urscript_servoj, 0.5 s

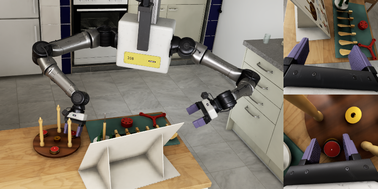R joints 84 48 -113 110 -139 61 88, 546 -245 43, 52 -6 -85, -10 -100 0, 54. L joints 36 72 -35 108 120 -57 129, 485 322 212, 27 -79 -55, -93 -35 5, 94. Torso joints 472. Base. Camera 1898 264 1101, -86 -12 -50, -18 98 9
servoj([1.4633, 0.8351, -1.9636, 1.9233, -2.4204, 1.0614, 1.5283]) # right
rq_move(109) # right
servoj([0.6225, 1.2590, -0.6127, 1.8920, 2.0938, -0.9890, 2.2495]) # left
rq_move(0) # left
set_torso([0.472])
set_base([0.000, 0.000, 0.0000])

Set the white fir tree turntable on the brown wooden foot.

servoj([1.5524, 0.8196, -1.9455, 2.0075, -2.3389, 1.1661, 1.5674]) # right
servoj([0.6192, 1.2588, -0.6132, 1.8891, 2.0942, -0.9883, 2.2439]) # left
set_torso([0.474])
set_base([0.000, 0.000, 0.0001])
